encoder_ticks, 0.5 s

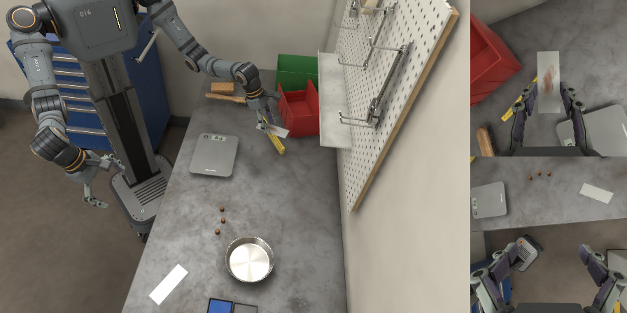R joints 49 12 69 33 -111 147, 639 -229 240, 13 36 -92, 62 -76 -21, 106. L joints 27 18 83 5 -89 21, 622 379 134, 35 22 -91, 44 -90 -4, 44. Torso joints 871. Camera 1287 -268 1003, -53 39 -76, 59 81 0
2606,2190,2834,2418,790,3723,106,2358,2252,2997,2107,1035,2291,44,871

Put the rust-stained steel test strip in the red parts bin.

2606,2189,2834,2417,790,3723,106,2329,2548,2964,2474,1104,1995,30,871
